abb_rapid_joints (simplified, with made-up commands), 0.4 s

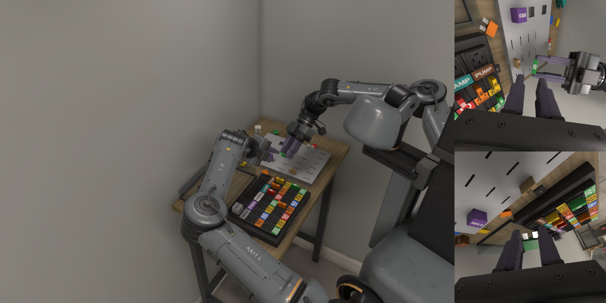R joints 113 44 -120 80 -45 49 68, 595 -199 113, 1 66 -75, -97 18 15, 28. L joints 103 15 -102 74 -34 34 -10, 591 -119 154, 0 -77 -64, -1 -64 77, 22. Torso joints 379. Base. Camera -74 531 948, 63 -44 -64, -61 -79 -7
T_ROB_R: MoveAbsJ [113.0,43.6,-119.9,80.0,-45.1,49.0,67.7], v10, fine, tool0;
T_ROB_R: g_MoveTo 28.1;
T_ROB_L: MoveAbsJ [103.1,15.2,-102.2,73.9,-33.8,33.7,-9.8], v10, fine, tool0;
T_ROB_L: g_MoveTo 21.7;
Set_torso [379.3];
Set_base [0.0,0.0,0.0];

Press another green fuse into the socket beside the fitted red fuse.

T_ROB_R: MoveAbsJ [112.8,44.6,-120.7,83.0,-36.4,50.4,60.0], v80, fine, tool0;
T_ROB_R: g_MoveTo 23.7;
T_ROB_L: MoveAbsJ [103.1,15.2,-102.2,74.0,-33.7,33.6,-9.8], v10, fine, tool0;
Set_base [0.0,-0.1,0.0];
